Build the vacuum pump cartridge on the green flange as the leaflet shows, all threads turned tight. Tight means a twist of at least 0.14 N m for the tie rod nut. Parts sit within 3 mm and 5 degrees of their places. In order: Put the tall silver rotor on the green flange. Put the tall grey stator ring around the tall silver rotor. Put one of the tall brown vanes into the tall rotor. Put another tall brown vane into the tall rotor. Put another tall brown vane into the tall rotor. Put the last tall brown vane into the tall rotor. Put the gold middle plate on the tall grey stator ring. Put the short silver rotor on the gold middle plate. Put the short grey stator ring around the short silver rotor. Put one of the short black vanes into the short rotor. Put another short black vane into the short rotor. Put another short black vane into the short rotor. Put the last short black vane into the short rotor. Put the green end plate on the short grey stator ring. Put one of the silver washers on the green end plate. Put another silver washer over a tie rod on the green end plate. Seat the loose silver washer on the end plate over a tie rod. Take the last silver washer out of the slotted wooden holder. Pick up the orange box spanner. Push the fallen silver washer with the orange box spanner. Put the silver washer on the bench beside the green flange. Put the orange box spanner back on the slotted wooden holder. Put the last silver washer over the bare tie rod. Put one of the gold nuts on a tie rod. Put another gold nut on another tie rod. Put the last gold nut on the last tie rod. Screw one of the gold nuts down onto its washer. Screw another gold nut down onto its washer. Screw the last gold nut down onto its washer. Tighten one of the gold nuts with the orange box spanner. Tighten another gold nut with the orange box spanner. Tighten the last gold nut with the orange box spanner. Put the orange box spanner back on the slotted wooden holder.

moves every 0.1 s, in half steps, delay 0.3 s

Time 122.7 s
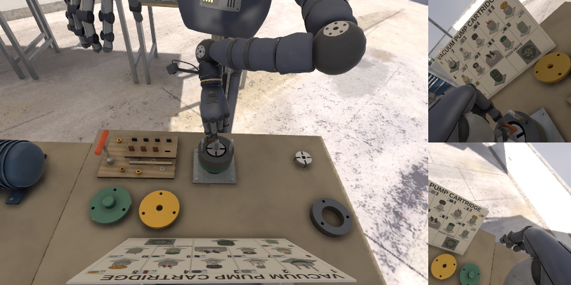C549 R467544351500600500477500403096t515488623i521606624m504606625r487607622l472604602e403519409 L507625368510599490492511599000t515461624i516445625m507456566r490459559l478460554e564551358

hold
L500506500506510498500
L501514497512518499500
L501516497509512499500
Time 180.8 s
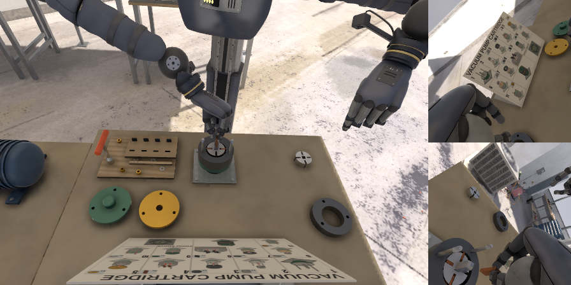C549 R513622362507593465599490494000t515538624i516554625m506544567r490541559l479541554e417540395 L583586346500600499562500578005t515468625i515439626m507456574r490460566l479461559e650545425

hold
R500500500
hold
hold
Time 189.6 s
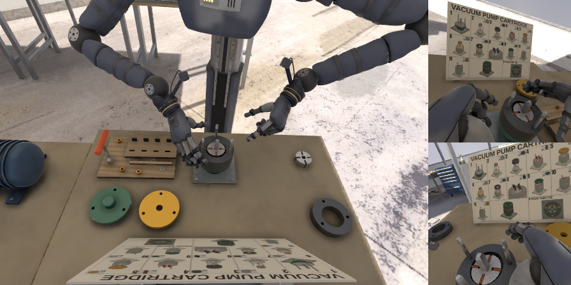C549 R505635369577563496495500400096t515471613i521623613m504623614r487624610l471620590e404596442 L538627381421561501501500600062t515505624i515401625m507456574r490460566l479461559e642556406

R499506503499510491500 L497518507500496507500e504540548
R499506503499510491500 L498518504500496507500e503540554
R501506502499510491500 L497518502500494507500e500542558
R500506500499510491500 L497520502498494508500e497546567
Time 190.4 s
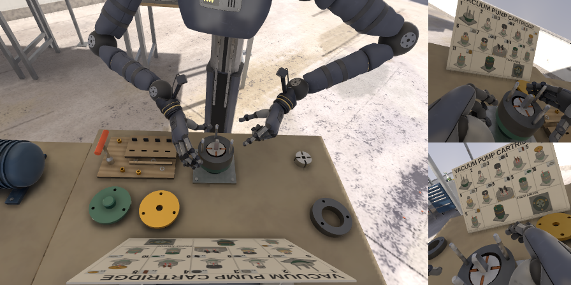C549 R505638369584552483480500402096t515471613i521623613m504623614r487624610l471620590e412606457 L535635383414551495494500600062t515505624i515401625m507456574r490460566l479461559e642576430

R518518495 L504512499e483522550
R518518495 Le496506515
R515516494
R512512497 L500500500
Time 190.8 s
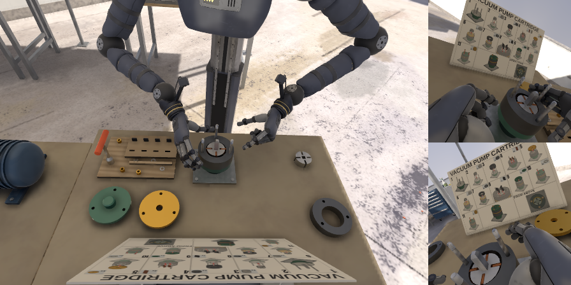C549 R508641369584550479476500403096t515471613i521623613m504623614r487624610l471620590e417609458 L536640383412547491489500599062t515505624i515401625m507456574r490460566l479461559e637584448

R507506500
hold
hold
hold
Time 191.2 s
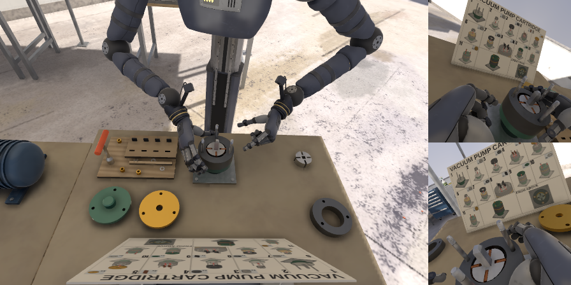C549 R511644368584550479476500403096t515471613i521623613m504623614r487624610l471620590e420611458 L536640383412547491489500599062t515505624i515401625m507456574r490460566l479461559e637584448

Rt489502501i501494505m500494506
Rt486511506i501490506m500489506
Rt488522509i501484507m499486505
Rt492523507i500483506m499484504
Rt498523505i500483505m500486504
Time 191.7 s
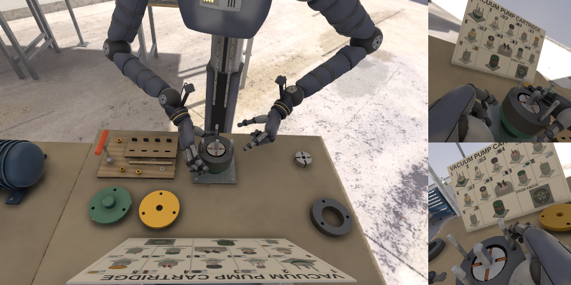C549 R511644368584550479476500403096t509472614i521620615m504620617r487624610l471620590e420611458 L536640383412547490489500599062t515505624i515401625m507456574r490460566l479461559e637584448

Rt496519502i500483504m500487503
Rt495518501m501485502
Rt497518502
Rt500518503m500488501
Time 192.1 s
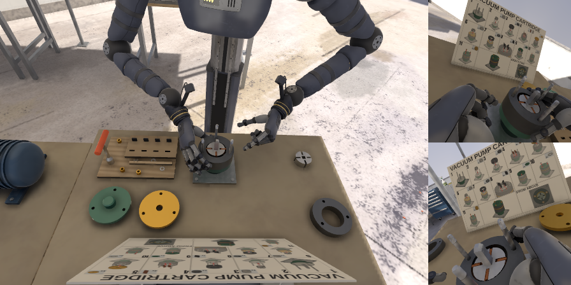C549 R511644368584550479476500403096t500488620i522607621m503606622r487624610l471620590e420611458 L536640383412547490489500599062t515505624i515401625m507456574r490460566l479461559e637584448

Rt502518504i499488502
hold
hold
R502500503
R502498503
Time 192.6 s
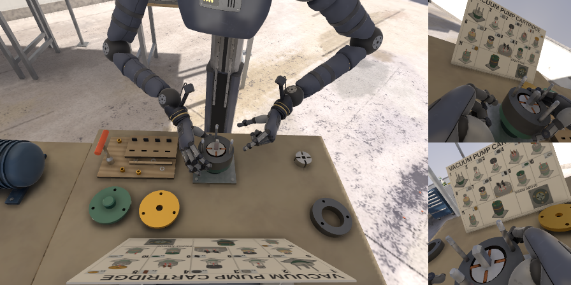C549 R510644368584551479476500403096t497488618i523605622m504604623r487624610l471620590e420611458 L536640383412547491489500599062t515505624i515401625m507456574r490460566l479461559e637584448

R502496503
R502494503
R502490503499500498500
R502486503
R502484503
R502482503
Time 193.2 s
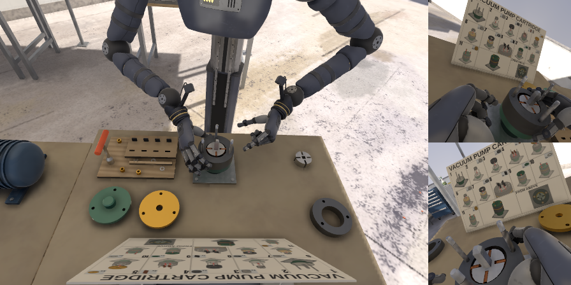C549 R510643368584551479476500403096t496488618i522605622m503604623r487624610l471620590e419611458 L536640382412547491489500599062t515505624i515401625m507456574r490460566l479461559e637584448

R502480503
R502478503
hold
hold
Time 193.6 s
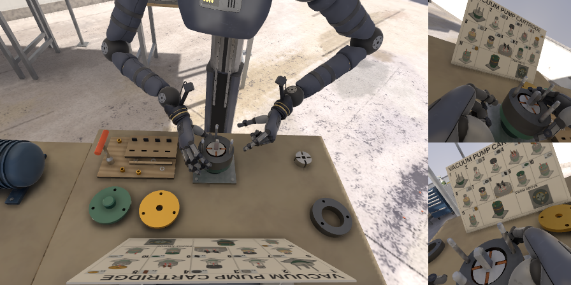C549 R510642368584551480476501403096t493489618i521605622m502603623r487624610l471620590e419610457 L536640382412547491489500599062t515505624i515401625m507456574r490460566l479461559e637584448

R507488503
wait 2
R507490503 L491506497e489514502
R507492503 L480512489e481528503
R507494503 L477514487e477532501
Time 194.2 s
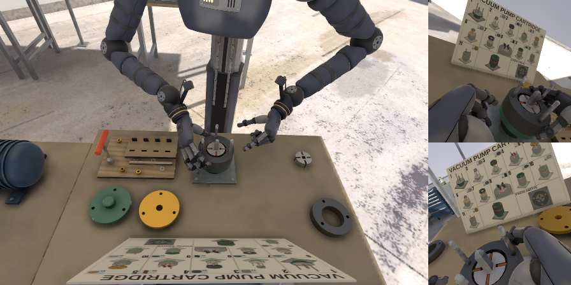C549 R510641368584551480476501403096t493490618i521605622m502603623r487624610l471620590e418610457 L536640382412547491489500599062t515505624i515401625m507456574r490460566l479461559e637584448

R507496503 L479512487e478528500
R507496503 L483508492e483522500
R507496503 L489504498e490514500
L491502501e493508500
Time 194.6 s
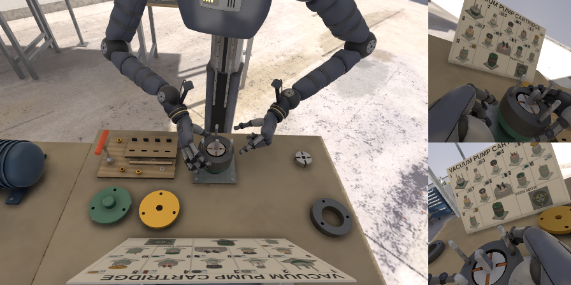C549 R510641368584551480476501403096t494490618i522605622m502603623r487624610l471620590e418610457 L531643379412547491489500599062t515505624i515401625m507456574r490460566l479461559e632590448

L491500501e494508502
L491500501e494508502
R507496503 L494498502e494506502
L495498503i501500500e497504502
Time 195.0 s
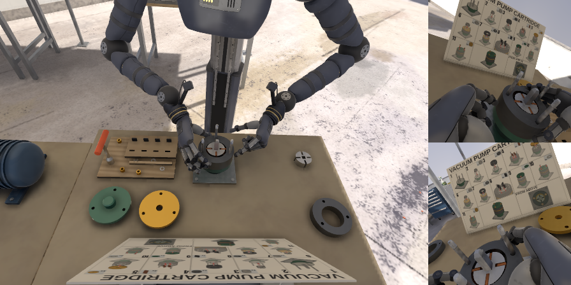C549 R510641368584551480476501403096t494489618i522605622m503603623r487624610l471620590e418610457 L529643379412547491489500599062t515505624i515401625m507456574r490460566l479461559e630593449

Le497502499
hold
hold
Li502502501
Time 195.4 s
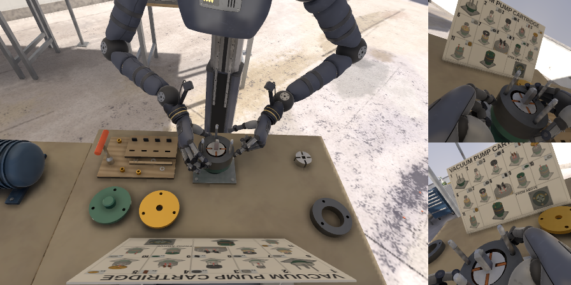C549 R510641368584551480476501403096t494489618i522605622m503603623r487624610l471620590e418610457 L528643379412547490489500599063t515505624i514400625m507456574r490460566l479461559e629594449

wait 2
L494498502i503502501
L491498501e496506501
L491496501i503503501e495506503
R507494503 L492492503e497502499
R507490503 L494490502e503498493
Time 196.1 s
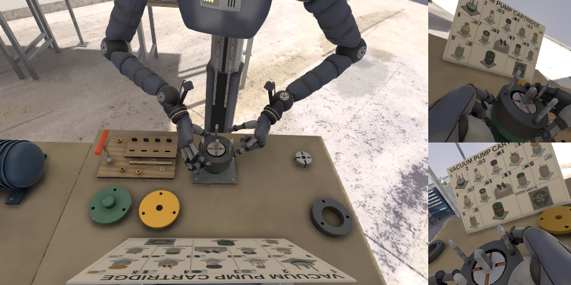C549 R510641368584551480476501403096t494489618i522605622m503603623r487624610l471620590e418610457 L528643379413547490488500599063t515506624i514399625m507456574r490460566l479461559e629594450

R507488503 L494490502i504504502e505496489
R507484503 L494488502e505496489
R507482503 L492488503
R507480503 L493488504
